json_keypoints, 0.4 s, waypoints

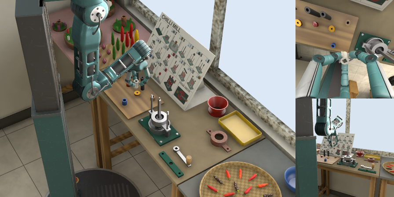R 259 167 177, 0 1 -100, 13 -99 -1, 23, tips 0 -17 151, 19 11 152, -16 9 151. Base. Camera 38 -1448 1590, 12 72 -68, 99 -17 0
{"arm": {"points": [259.4, 165.3, 296.5, 256.2, 187.8, 176.8, 261.8, 145.6, 176.3], "thumb": [0.0, -17.5, 151.3], "index": [19.4, 11.2, 152.4], "middle": [-16.4, 9.5, 150.9]}, "base": [0.0, 0.0, 0.000]}

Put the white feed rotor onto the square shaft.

{"arm": {"points": [296.1, 101.6, 332.6, 298.2, 115.9, 212.6, 293.8, 88.1, 212.5], "thumb": [1.0, -12.3, 149.2], "index": [7.4, 2.2, 146.3], "middle": [-10.4, 9.0, 148.8]}, "base": [0.1, 0.0, 0.001]}
